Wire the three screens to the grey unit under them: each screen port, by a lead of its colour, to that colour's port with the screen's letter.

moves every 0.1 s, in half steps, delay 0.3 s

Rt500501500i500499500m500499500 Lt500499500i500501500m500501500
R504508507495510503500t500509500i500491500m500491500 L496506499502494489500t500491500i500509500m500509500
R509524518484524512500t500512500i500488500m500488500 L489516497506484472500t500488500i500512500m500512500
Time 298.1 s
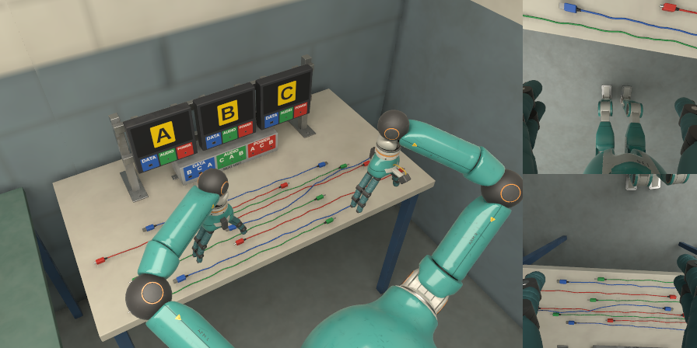C545 R572729461500600500417500443126t500425646i512574647m488574647e636699435 L465755441500600500582500557126t500575645i512426647m488426647e436711374

R507536527475534516500t500511500i500489500m500489500 L483524496508474457500t500489500i500511500m500511500
R504546532471540517500t500508499i500490499m500490499 L479524497510466448500t500492500i500511500m500511500
R499550531467542518500t500507500i500489500m500489500 L474520496509462444500t500493500i500511500m500511500
R491552529465542517500t500506500i500489500m500489500e521544528 L472516494509458442500t500494500i500511500m500511500
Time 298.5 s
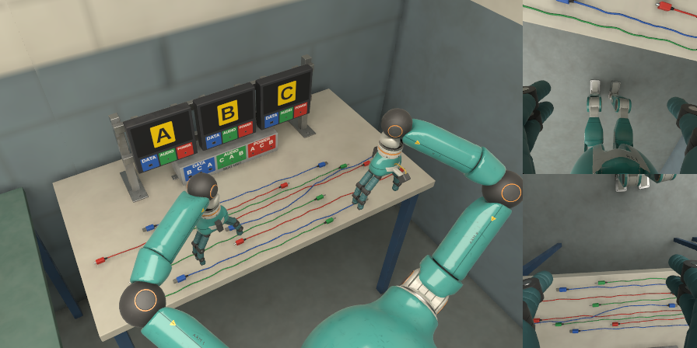C545 R573733463494600492412491454112t500435646i512564647m488564647e638702438 L464758441514599504576487564112t500565646i512436647m488436647e433714371

R482552529467538516500t500506500i500488500m500488500e513532520 L470512495508456440500t500494500i500511500m500511500
R474548527469536516500t500507500i500489500m500489500e509528518 L470508495508456440500t500493500i500511500m500511500
R465544527471532517500t500508500i500489500m500489500e503516514 L470506495506456441500t500493500i500511500m500511500
R460538530476530520500t500508500i500488500m500488500e501516514 L472504494506454441500t500492500i500511500m500511500
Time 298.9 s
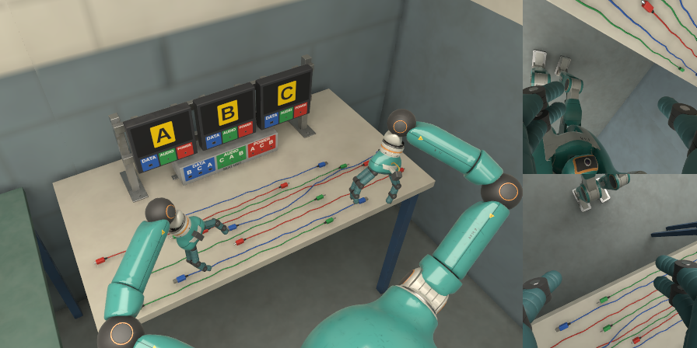C545 R572744470476593473405472489091t500443646i512551647m488551647e644713445 L459762441550584520541456580091t500557646i512449647m488449647e422725358

R454532532481526523500t500509500i500488500m500488500e502526518 L472504494503454444500t500492500i500512500m500512500
R450528533486524526500t500509500i500488500m500488500e503530520 L472506496499454445500t500491500i500512500m500512500
R449526535492522527500t500509500i500495500m500495500 L471506501497452443500t500491500i500505500m500505500
R449522537497522530500t500510500i500496500m500496500 L471508501493450444500t500491500i500505500m500505500
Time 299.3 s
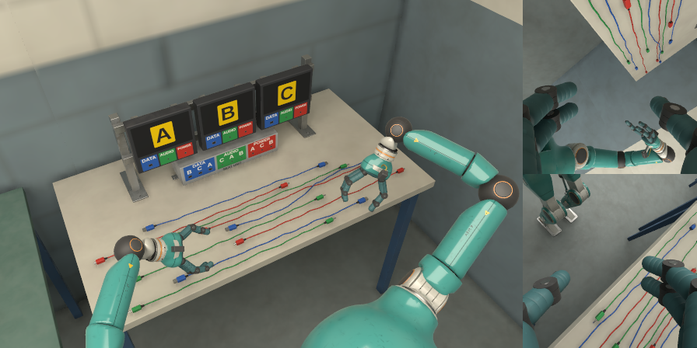C545 R563753475455581462411459518069t500452646i512538647m488538647e645717449 L453762440570554546489445583070t500549646i512461647m488461647e416734341

R450520539500522533500t500512500 L471514501487450446500t500489500
R450518541504522534500t500504499i500494499m500494499 L472516503483452448500t500496499i500505499m500505499
R452520540506522534500t500516495i500485496m500485496 L472518505481452449500t500484496i500514496m500514496
R454522540506524534500t500505499i500497499m500497499 L470520503478452450500t500496499i500503499m500503499
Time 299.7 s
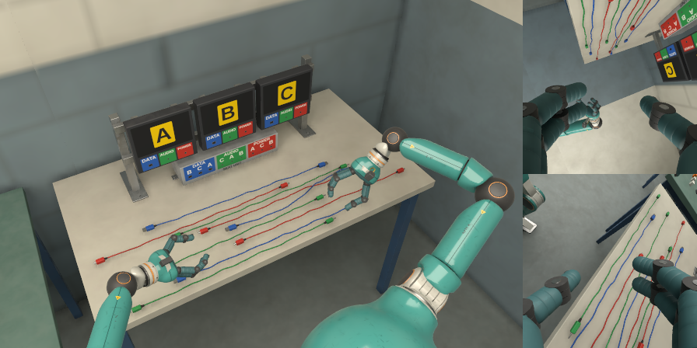C545 R551758483433567467426443535049t500463646i512530647m488530647e646724453 L446763441566527570439464571051t500538646i512470647m488470647e415740327

R456522539506528532500t500515497i500492498m500492498 L469520501476452450500t500485497i500508498m500508498
R460522538503530530500t500496502i500508502m500508502 L471518501474452451500t500503502i500493502m500493502
R462520538503534528500 L471516501474450451500
R466520537502538524500 L469514501474450453500
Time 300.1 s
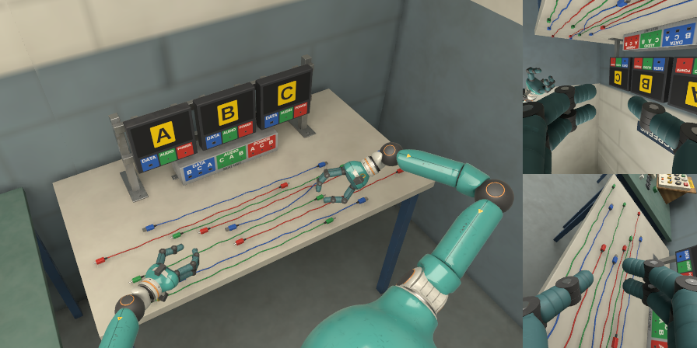C545 R540762492414548483450425543029t500475644i512521645m488521645e647726453 L439767442545518588411504545032t500527644i512478645m488478645e417741318

R469520534500540518500 L470512497474452453500
R473518533499540513500 L472506494477452454500
R483518531497540503500 L474506494478454458500
R488518526495538497500 L475506492478456462500
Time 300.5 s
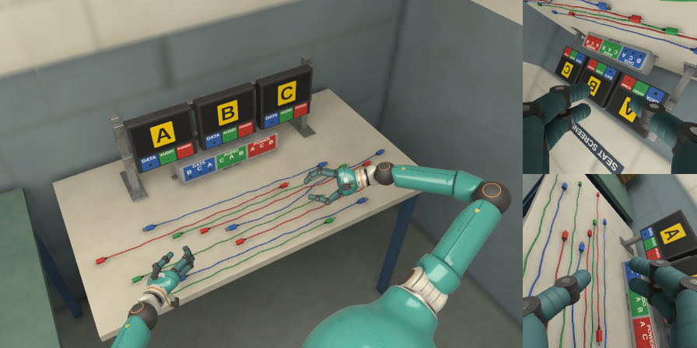C545 R532766501405530507478417552038t500472645i512527647m488527647e647730455 L432771442517524595410544505039t500529646i512473647m488473647e418739314

R493514522496534491500 L476506487479456464500
R500514518496532483500 L477508483479456464500
R511518512494530475500 L483512479477456464500
R518518508492526469500 L486518475475456465500
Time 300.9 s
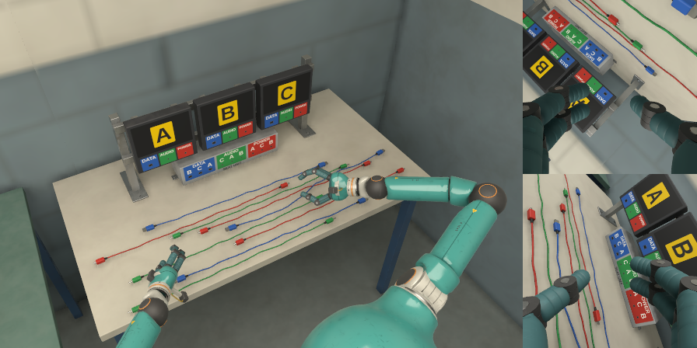C545 R528770507410528534496418557039t500471645i512528647m488528647e647734458 L426772440494538592433567468040t500529646i512472647m488472647e419736313

R528518506491522463500 L488522468472458468500
R537522501488518460500 L491528463470460470500
R547526497487516456500 L496530458468460471500
R554530495484512452500 L501534454464460470500
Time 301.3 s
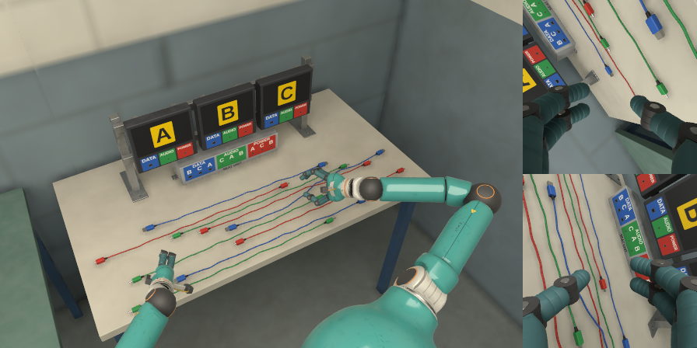C545 R531774510427547549492422562039t500471645i512528647m488528647e645736460 L422776434478558579469572438040t500529646i512472647m488472647e419735315

R562536491478508450500 L502538450460462473500
R569542485473504447500 L505538443458462473500
R571546481469500448500 L508534440458464473500
R573546478465498451500 L511530442459466477500
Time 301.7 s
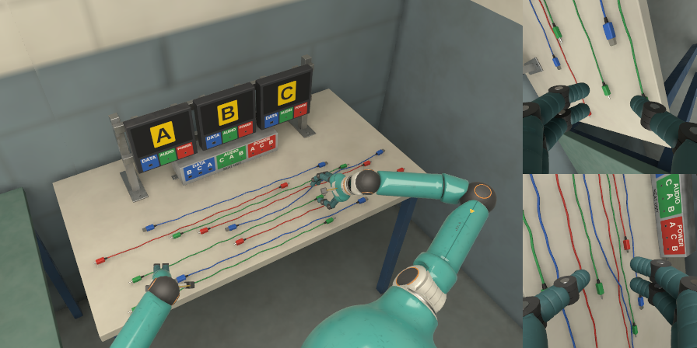C545 R542781510453573549474435571039t500471645i512528647m488528647e643738463 L421784424474581553506556418040t500529646i512472647m488472647e418734320

R566540476466498455500 L510524448462470480500
R554534477468496462500 L508518457468476485500
R544526479472494470500 L508512463472480488500
R538518480477494475500 L509508469477484489500
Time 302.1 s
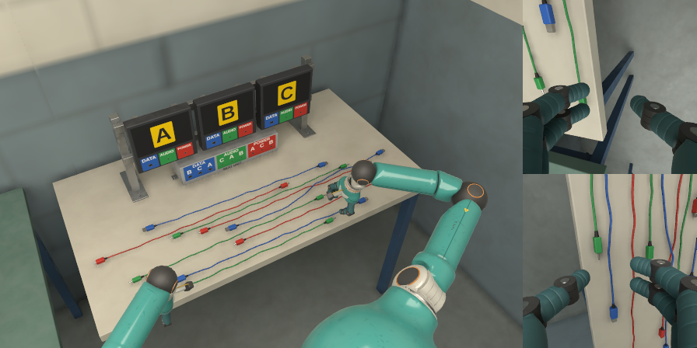C545 R559791505485595529455468583039t500471645i512528647m488528647e640741467 L424791411482596520538525411040t500529646i512472647m488472647e417735326

R527512485483496481500 L507504478482488492500
R513506495491500490500 L502502489
R504502499497500497500
L500500500
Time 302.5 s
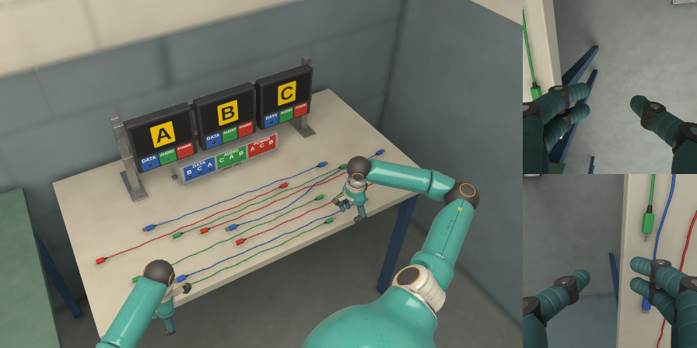C545 R568796500505599510447495585039t500471645i512528647m488528647e636745470 L426794402490599498552504415040t500529646i512472647m488472647e416735330

hold
B502500500
B509499498
B519497497
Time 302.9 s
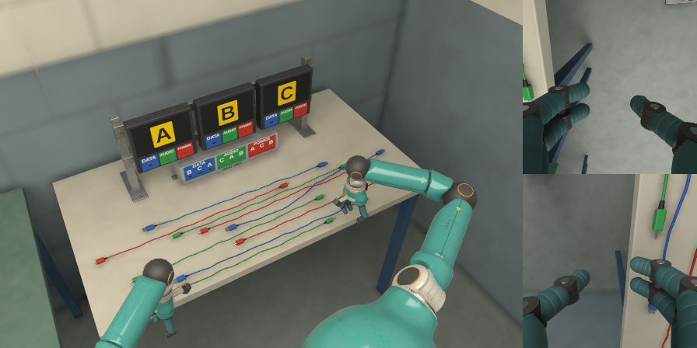C545 R570797499508599507447498584039t500471645i512528647m488528647e635746471 L426794401490599496553501415040t500529646i512472647m488472647e416735331

B529495495
B538493493
B547491492
B554490491
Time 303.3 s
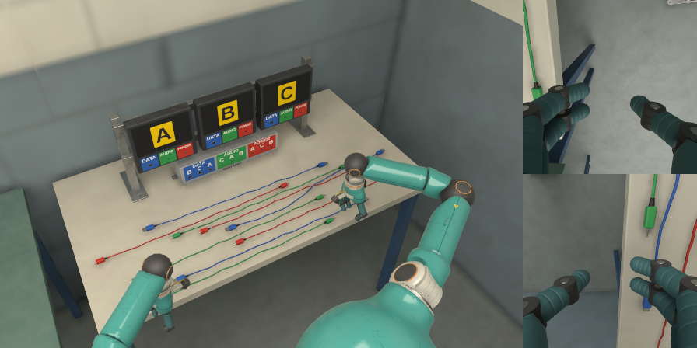C545 R568796504508599507447498585039t500471645i512528647m488528647e634746474 L424794407490599496552502415040t500529646i512472647m488472647e414735335

B559490490
B563489489
B564488488
B565488488
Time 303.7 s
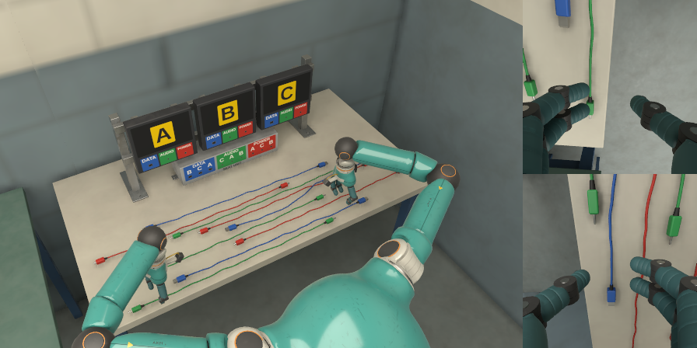C545 R563797524508599507449498586039t500471645i512528647m488528647e629746490 L416794431490599496550502414040t500529646i512472647m488472647e406735357

B563489489
B560489489
B556490490
B551491491
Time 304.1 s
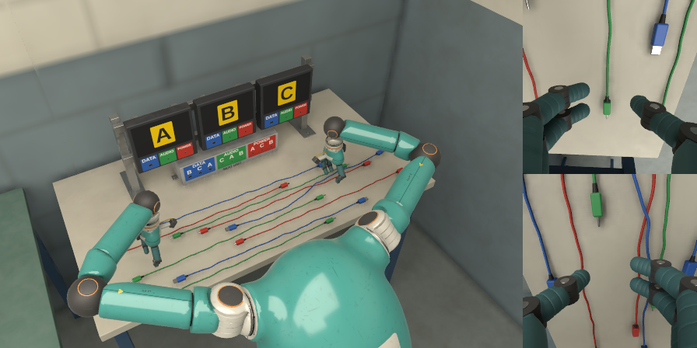C545 R558797550508599506452498588039t500471645i512528647m488528647e622746514 L407794463490599497547502412040t500529646i512472647m488472647e394735389

B543493493
B534494494
B524496496
B514498497
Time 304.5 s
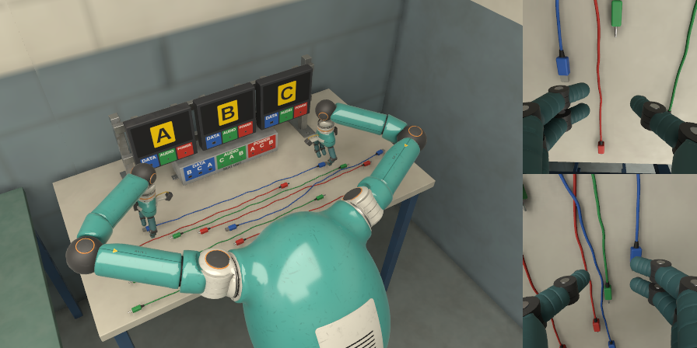C545 R553797573509599506455498589039t500471645i512528647m488528647e616746535 L401794489490599497544501410040t500529646i512472647m488472647e385735417

hold
hold
R501516496t500501500i500498500m500498500 L497518505t500498500i500502500m500502500 B500500500
R500536498t500504500i500495500m500495500 L491540514500498500500t500494500i500505500m500505500
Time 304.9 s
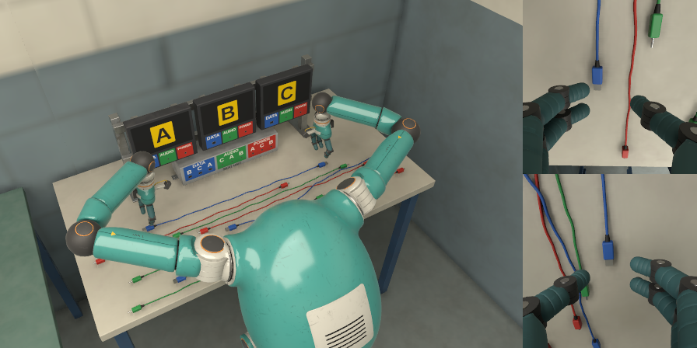C545 R552797581509599506456499590039t500471645i512528647m488528647e614746545 L398794500490599497543501410040t500529646i512472647m488472647e381735430

R496546501 L490550519i500505500m500505500
R498544500t500504500i500495500m500495500 L490548517t500494500i500505500m500505500
R501544498t500504500i500495500m500495500 L494550510500498500500t500494500i500505500m500505500
R500544498t500504500i500495500m500495500 L498550507t500494500i500505500m500505500
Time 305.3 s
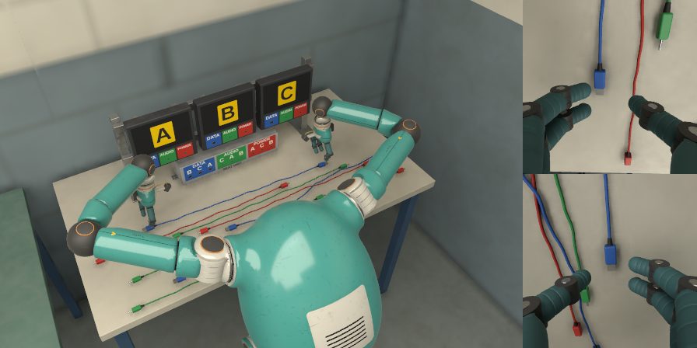C545 R552802580509599506456498590035t500473645i512525647m488525647e614747545 L397800501490599497544501410034t500526646i512475647m488475647e380737432

R500536500t500504500i500495500m500495500 L497540505t500494500i500505500m500505500
R500524500t500504500i500495500m500495500 L499528502t500494500i500505500m500505500
R500512500t500504500i500495500m500495500 Lt500494500i500505500m500505500
Rt500504500i500495500m500495500 L501504498t500494500i500505500m500505500
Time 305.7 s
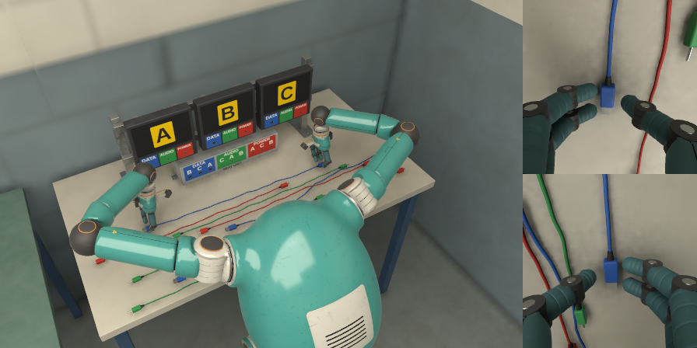C545 R551811580509599506456498590024t500478645i512520647m488520647e614750545 L396810504490599496545501411022t500519646i512480647m488480647e380741435

R500500500t500504500i500495500m500495500 Lt500499500i500502500m500501500
Rt500504500i500495500m500495500 L500502498500500500500t500494497i500505498m500505498
Rt500500501i500499500m500499500 Lt500489494i500509496m500509496
Rt500505498i500495498m500495498 Lt500484492i500512495m500512495
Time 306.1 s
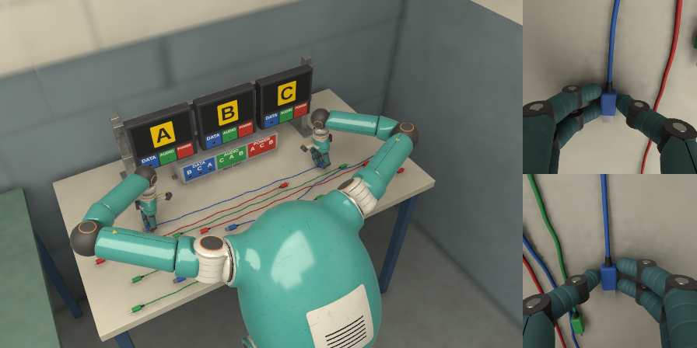C545 R551814580509599506456498590015t500483645i512515647m488514647e614751545 L396813504490599497545502411013t500514646i512484647m488484647e380743435

Rt500511495i500491496m500491496
Rt500515493i500489495m500489495
R498496500500498500500t500517492i500487494m500487494 L502498500500502500500t500483492i500513495m500513495
R493472498500488500500t500519491i500485493m500485493 L505484503500510500500t500481491i500516494m500516494
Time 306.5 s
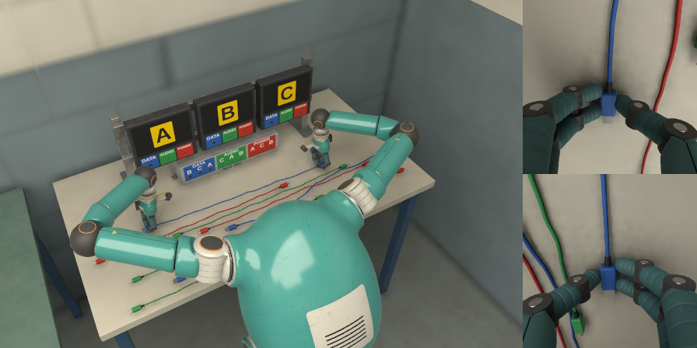C545 R551814580509599506456498590012t500483646i512513647m488513647e615751545 L395813504490599497545502411011t500513645i512485646m488485646e380743435

R484444492500476500500 L505468505500522500500t500480490m500516493
R458428481500464500500 L507460504500536500500
R432428473500454500500 L509460504500544500500
R409454464500452498500 L510458508502546500500e502482493
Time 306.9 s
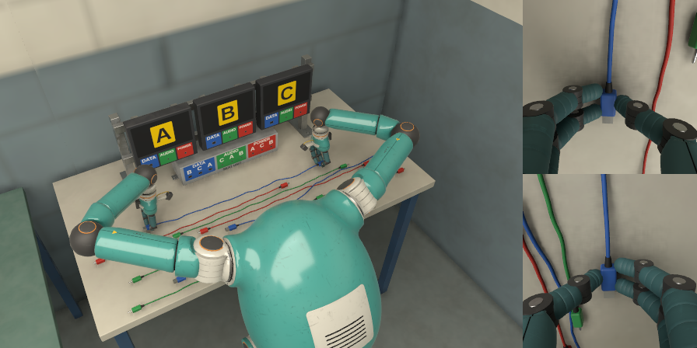C545 R550809580508599507451498587010t500485645i512512646m488512646e614750545 L396811504490599497540502408010t500512645i512485646m488485646e380742435

R394480460501452498500e414524552 L511456510502546500500e505478497
R387494459500452500500e406508547 L511452512500546500500
R387496457500452500500e403492540 L512452514500546500500
R387496457500452500500e397486533 L512450518500546500500
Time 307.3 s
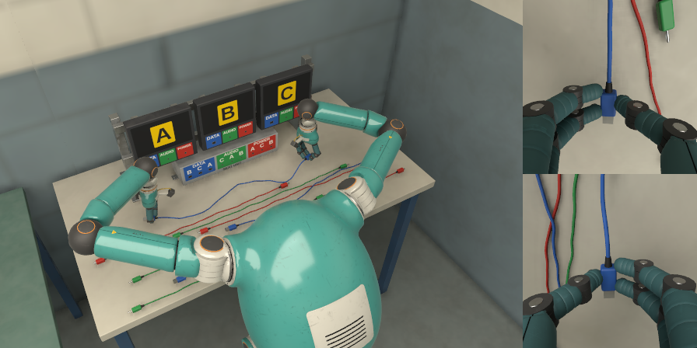C545 R534797573506599509424499565010t500485645i512512646m488512646e605752552 L398801505490599502508503400010t500512645i512485646m488485646e380739434

R387498457500452500500e395482525 L514454517500546500500
R387498459500452500500e391490518 L515454519502548501500
R389496459500452500500 L513456521500548500500
R387496457500452500500e396490503 L512456524500546500500
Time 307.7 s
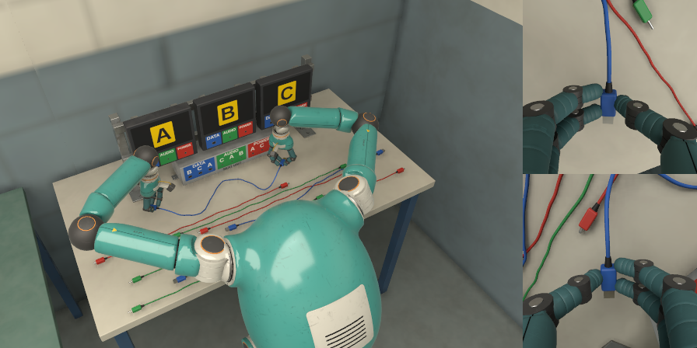C545 R509796564503599512406499533010t500485645i512512646m488512646e583752561 L401791509491599505473502404010t500512645i512485646m488485646e381735435

R387498459500452500500e398480494 L511458528500546500500
R384502464500450500500e396490486 L508462533500546500500
R387510474498452500500e401506481 L503470538502546500500
R392524495499452502500e412516478 L497478538502548500500
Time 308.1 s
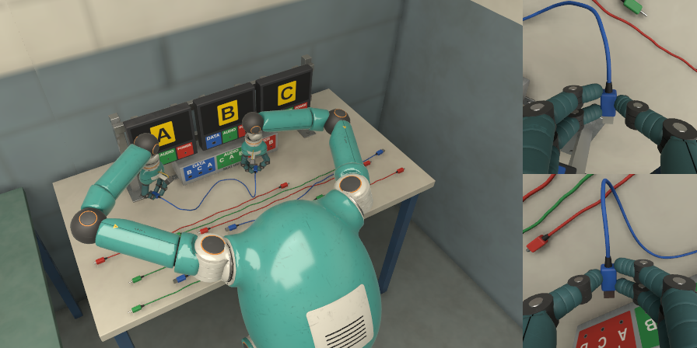C545 R483795555500599512400500497010t500485645i512512646m488512646e559750564 L404781514493599509441503420010t500512645i512485646m488485646e382733439

R402536513500454502500e426520477 L495486538500544502500
R430538525500470502500e450518481 L491492541500530502500
R457532527500486502500 L488498542500514500500
R480522519 L490502527
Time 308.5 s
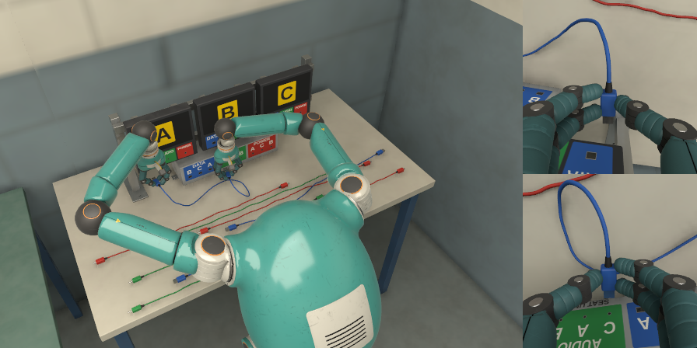C545 R459799551496599511408500460010t500485645i512512646m488512646e537750560 L404775522497599511416503446010t500512645i512485646m488485646e383732445

L496502509
hold
hold
R496504509499496504500 L494504510502500501500
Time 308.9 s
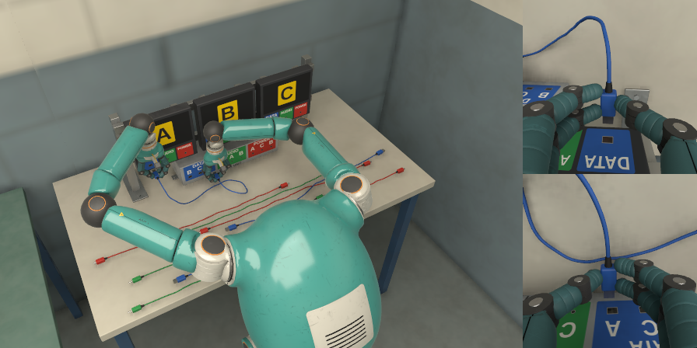C545 R450805555495599510413500451010t500485645i512512646m488512646e528753556 L402774529498599511411503454010t500512645i512485646m488485646e385733452

R492510516498494507500 L489506521
R489508523 L488504528
R487502524 L488502526
R486500520 L489500521
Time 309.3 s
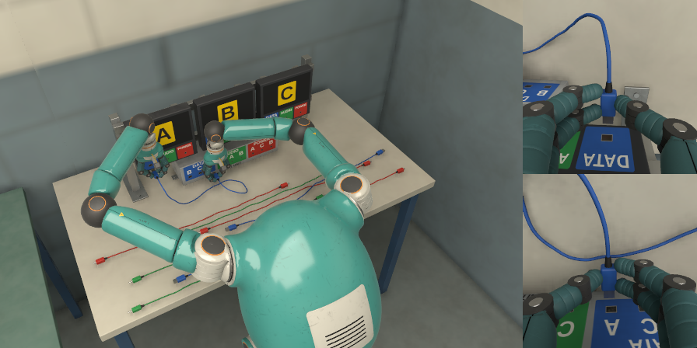C545 R450806556492599510414498449010t500485645i512512646m488512646e529753557 L402775530497599513411503454010t500512645i512485646m488485646e385733452

R490500517 L490500517
R493500514 L493500514
R495500512 L493500512
R498500509
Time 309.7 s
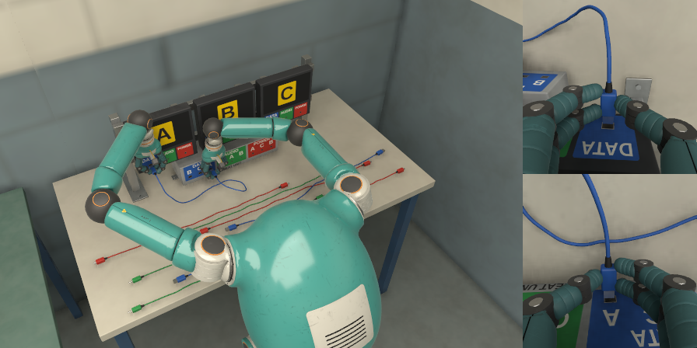C545 R447806561491599509414497449010t500485645i512512646m488512646e527754556 L399775535497599513411503454010t500512645i512485646m488485646e386734456

R499500506
hold
hold
R497500511t500523488i500482492m500482492 L494502510t500477488i500520491m500519492
R495502520t500531481i500475487m500475487 L492502516t500468480i500527486m500526486
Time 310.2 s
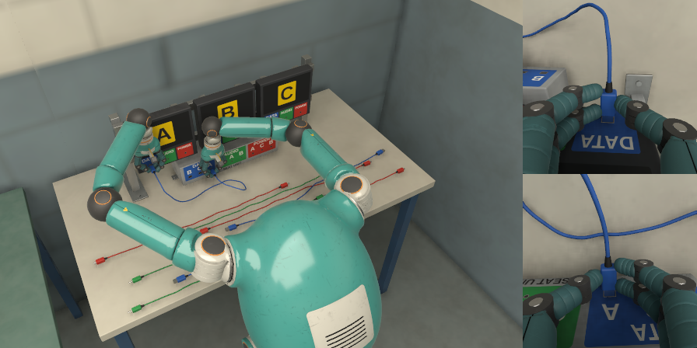C545 R446806563491599509414497449010t500485645i512512646m488512646e526754555 L398775537497599512411503454010t500512645i512485646m488485646e387734458

R495502524t500532480i500474486m500474486 L490504519t500467479i500528486m500527486
R494504526t500532480i500473486m500473486 L489504521m500527486
R493504529 L487504524i500528486
R494504528 L487506522
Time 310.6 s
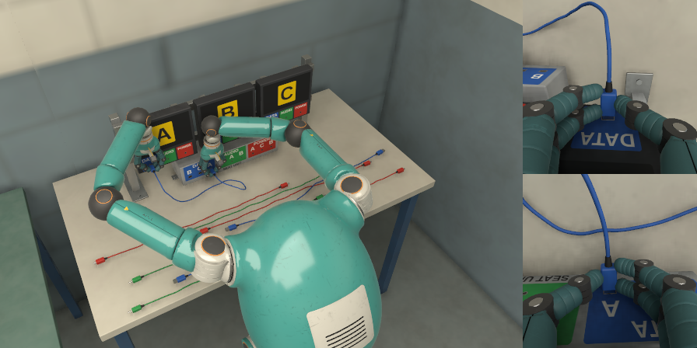C545 R446806564492599509414497448009t500486644i512512646m488512646e525754555 L397775538497599512411503454010t500512645i512485646m488486646e388735459

R496504526 L488506519t500467478i500527486
hold
hold
R497502515t500517492i500485494m500485494 L493504512t500482491i500515494m500514494
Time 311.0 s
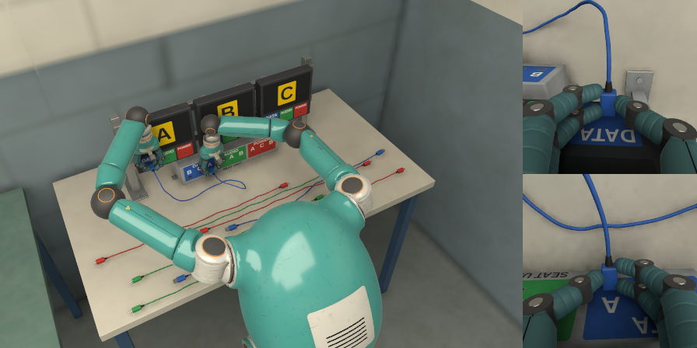C545 R445806565491599508415497448009t500486644i512513646m488512646e524755555 L397775539497599512411503455009t500512645i512485646m488486646e388735461

R498500507t500499500i500499500m500499500 L497500505t500500501i500501500m500501500
R499498504t500499500i500501500m500501500 L499500502t500502500i500499500m500499500
R502496501t500498500i500503500m500503500 L500496500t500503500i500498500m500497500
R509480494t500497500i500503500m500504500 L506482490t500503499i500497500m500496500
R516462482500502500500t500492500i500509499m500510499 L513468476500498500500t500509500i500492500m500492500
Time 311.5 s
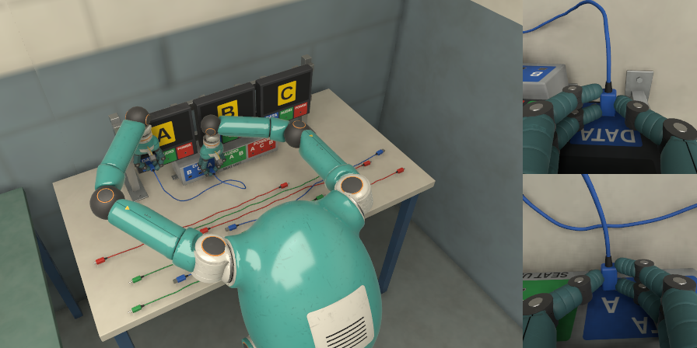C545 R445806565491599509414497448011t500485644i512513646m488513646e525755555 L397775539497599512411503455011t500513645i512484646m488485646e388735461

R530460464500512500500t500489501i500513500m500513500e528474512 L522476456500488500500t500513500i500489500m500488500
R542468453500524500500i500511500m500511500 L530492443500476500500i500492500m500491500
R553476456500536498500t500494501m500506500 L531500441498466500500i500495500
R558484466500544498500i500502500 L528502446498458499500e493486463
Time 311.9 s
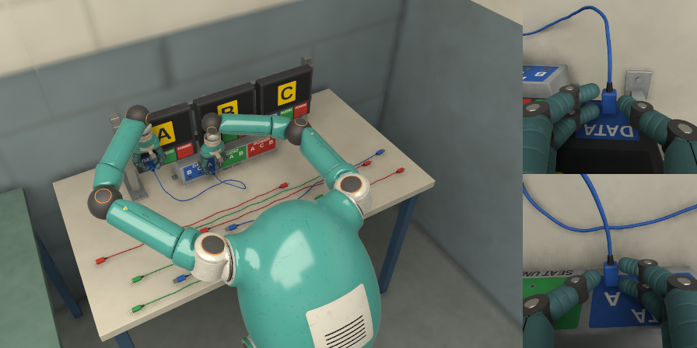C545 R447802563491599509414497449020t500481644i512517646m488518647e527752556 L398771537497599513411503454020t500517645i512481646m488481646e387733458

R564490476498546499500 L527506450500454498500
R569494485498546499500 L527512448500454498500
R568498494500546498500 L525518451498454499500
R569502498500546498500 L522526454498454500500
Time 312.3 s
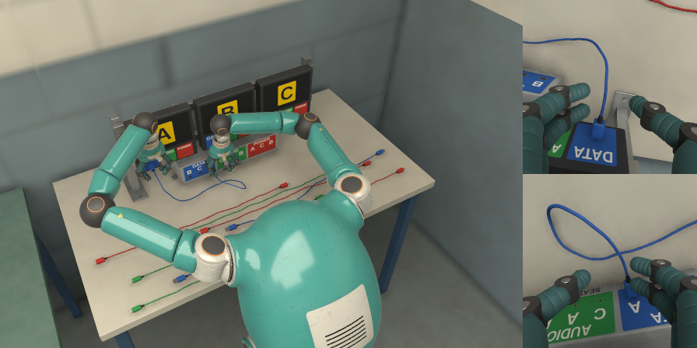C545 R458796554494599512404497472039t500472645i512528647m488528646e535749559 L405771524494599511425503434039t500528645i512472646m488472646e385731449

R568502502498546500500 L519534458500456500500
R568504502498548500500 L518540463500454498500
R568504502500548498500e555490505 L515546468500454498500
R568502502500546498500e556488503 L511550469498454500500
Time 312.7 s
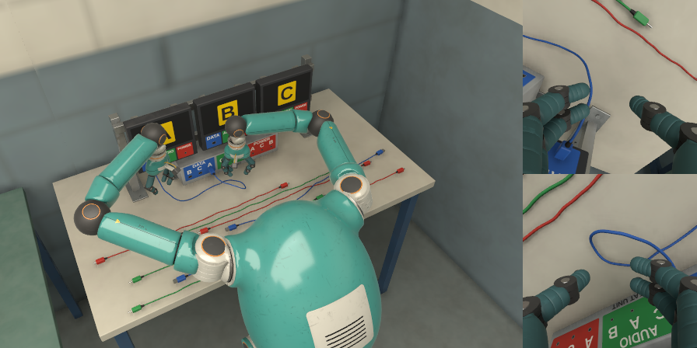C545 R473796552498599512400497507040t500471645i512528647m488528646e546749562 L410775513491599508452503412039t500528645i512472646m488472646e383731443

R568502502498546499500 L511550470498454499500
R570504502498546499500 L512550472500454498500
R569506504500546500500 L510550475500454500500
R566510502500546500500 L508546475500454500500
